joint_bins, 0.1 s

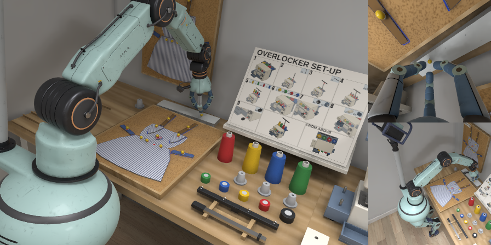R joints 4 43 79 -6 41 -23, 615 -63 48, 16 -9 -98, 91 40 11, 18, tips 0 -17 147, 15 9 146, -15 9 146. Torso joints 262. Base. Camera -525 -574 668, 78 40 -49, 50 -86 9

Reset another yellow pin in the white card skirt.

129 132 120 133 137 136 33 128 128 128 128 128 128 128 128 128 128 128 128 128
